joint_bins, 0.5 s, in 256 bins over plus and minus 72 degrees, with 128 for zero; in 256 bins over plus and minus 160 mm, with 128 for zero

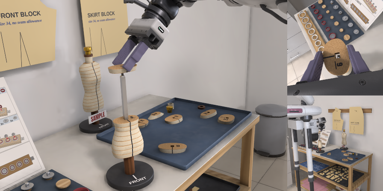R joints -101 108 81 117 115 95 -94, 592 419 1076, 13 69 -71, 98 -19 0, 48. Torso joints 628. Base. Camera 25 831 1213, 74 -61 -30, -65 -76 -5

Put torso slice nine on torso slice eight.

128 123 136 132 136 125 124 104 128 128 128 128
